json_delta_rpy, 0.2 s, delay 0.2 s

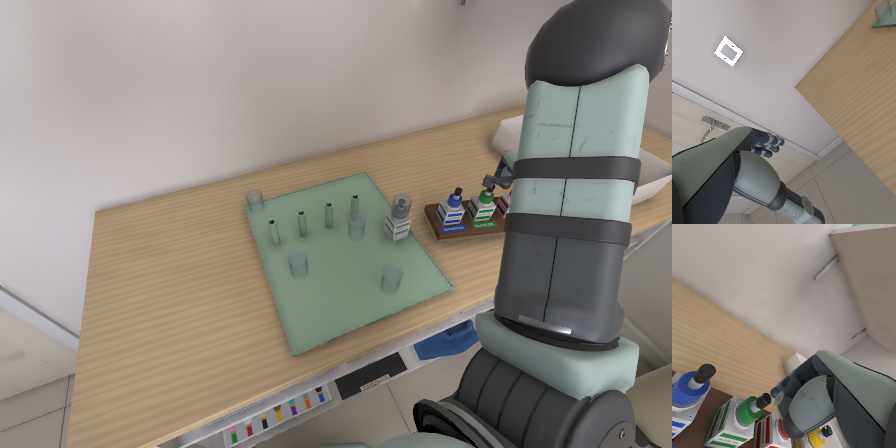R 371 -628 144, 27 -16 -95, 66 -69 30, 0, tips 18 37 68, 14 40 105, 5 37 63, -9 34 56. L 457 325 204, 0 0 -100, -100 0 0, 81, tips 13 10 103, 18 -89 104, 3 -89 105, -11 -90 102. Base. Head -33 48. Camera 119 -44 598, 56 -36 -75, -54 -84 0

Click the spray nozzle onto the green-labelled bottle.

{"right": {"position": {"x": -0.4, "y": 0.0, "z": -3.5}, "rotation": {"roll": -0.2, "pitch": -0.4, "yaw": 0.5}}}
